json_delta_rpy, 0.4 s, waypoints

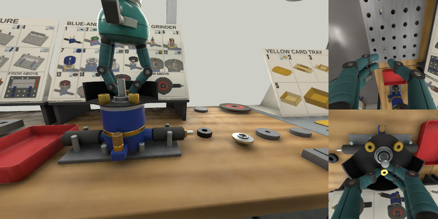R 456 44 122, 9 7 -99, -4 100 6, 5, tips 0 -12 145, 12 10 146, -12 10 146. L 372 452 195, 0 0 -100, 98 -17 0, 19, tips 0 19 145, 12 -18 146, -12 -18 147. Base. Head -6 16. Camera 190 -10 149, 96 -10 -27, -11 -99 0

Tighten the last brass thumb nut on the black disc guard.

{"right": {"position": {"x": -1.6, "y": -1.1, "z": -1.3}, "rotation": {"roll": 2.4, "pitch": -0.1, "yaw": -27.4}, "grip": 0.00, "thumb": {"thumb_x": 0.0, "thumb_y": 24.3, "thumb_z": -13.2}, "index": {"index_x": 0.0, "index_y": -21.0, "index_z": -10.0}, "middle": {"middle_x": 0.0, "middle_y": -19.1, "middle_z": -9.4}}, "left": {"position": {"x": -0.2, "y": -0.1, "z": 0.6}, "rotation": {"roll": 0.2, "pitch": 0.0, "yaw": -0.6}, "thumb": {"thumb_x": 0.0, "thumb_y": 1.0, "thumb_z": 0.0}, "index": {"index_x": 0.0, "index_y": -0.8, "index_z": 0.0}, "middle": {"middle_x": 0.0, "middle_y": 0.1, "middle_z": 0.0}}, "base": {"forward": 0.0, "left": -0.4, "turn_left": 0.0}, "head": {"pan": -0.5, "tilt": 0.4}}
